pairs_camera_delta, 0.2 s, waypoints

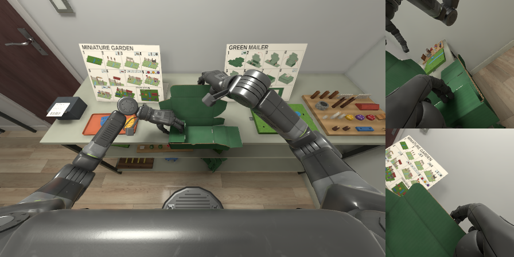R 55 -142 517, -16 22 96, -40 -91 14, 83, tips 15 -2 124, 23 95 125, 6 96 125, -10 41 66, -22 39 59. L -87 13 605, 29 52 80, -96 17 24, 49, tips 15 -15 124, 24 -78 125, 6 -79 125, -10 -40 66, -22 -39 60. Base. Head 0 55. Camera 1382, 0 -55 -84

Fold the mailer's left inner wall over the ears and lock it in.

R: position x=+0 y=+14 z=-9 rotation rx=+0.0 ry=+0.0 rz=-0.1 grip=-1 thumb thumb_x=+0 thumb_y=+0 thumb_z=+0 index index_x=+0 index_y=+0 index_z=+0 ring ring_x=+0 ring_y=+0 ring_z=+0 little little_x=+0 little_y=+0 little_z=+0 | L: position x=+0 y=+0 z=+0 rotation rx=+0.1 ry=-0.1 rz=+0.0 grip=-1 thumb thumb_x=+0 thumb_y=+0 thumb_z=+0 index index_x=+0 index_y=+0 index_z=+0 middle middle_x=+0 middle_y=+0 middle_z=+0 ring ring_x=+0 ring_y=+0 ring_z=+0 little little_x=+0 little_y=+0 little_z=+0
